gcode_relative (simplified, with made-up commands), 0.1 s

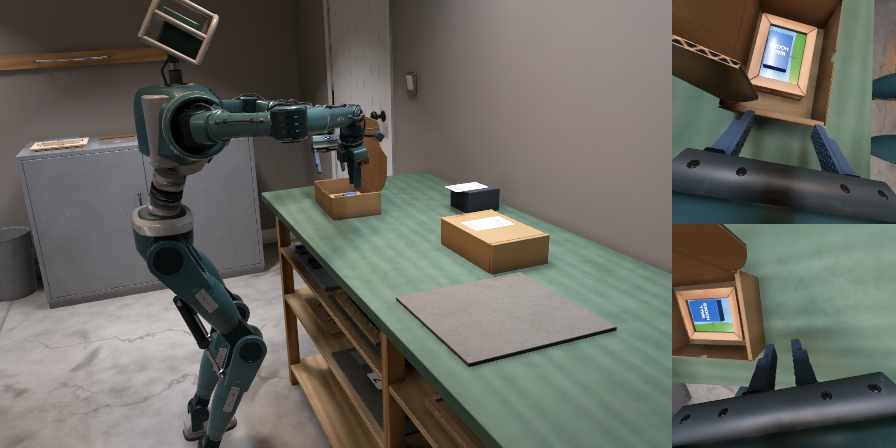R 487 -244 139, 11 20 -97, 8 -98 -19, 20. L 530 91 110, -5 -50 -86, -100 10 0, 75. Base. Camera -141 -1844 560, 31 90 -30, 94 -35 -5

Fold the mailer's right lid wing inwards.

T2 G91 G1 X-0.1 Y-0.6 Z-0.2 A0.0 B0.0 C0.0 S93.7
